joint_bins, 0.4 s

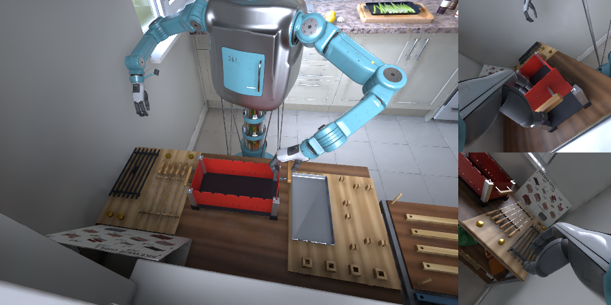R joints -24 70 14 116 72 -49 -7, 378 -401 237, 0 0 -100, 91 42 0, 26, tips 15 26 124, 22 68 126, 4 67 126. L joints 38 69 -47 100 102 -60 -55, 409 320 239, -2 -1 -100, -35 94 0, 39, tips 15 -20 124, 21 -73 125, 4 -74 126. Torso joints 424. Base. Camera 908 430 921, -53 -37 -76, -49 87 -8

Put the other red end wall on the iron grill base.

128 128 128 128 128 128 128 70 128 128 128 128 128 128 128 128 128 126 125 127 123 128 129 124 65 128 128 128 128 128 128 128 128 128 128 128 128 128
